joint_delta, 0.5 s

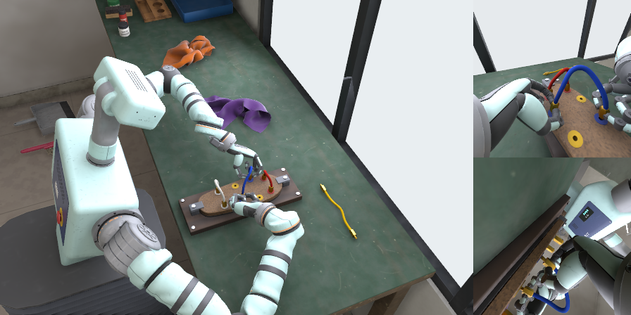R joints 54 65 -32 111 -58 79 3, 460 -94 64, 28 92 -28, -96 29 -1, 2, tips 14 27 91, 15 46 92, 5 38 53. L joints 85 53 -62 124 -151 59 -91, 510 -43 52, -12 -70 -70, -99 17 0, 3, tips 16 -27 91, 18 -48 92, 6 -38 52. Torso joints 99. Base. Camera 149 -820 1084, 25 62 -74, 93 -38 0

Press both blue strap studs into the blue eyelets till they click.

R507503505504503498513498t503511495i502488492m500500500 L499502500500502499500497t501487493i499510494m500500500 B500500500
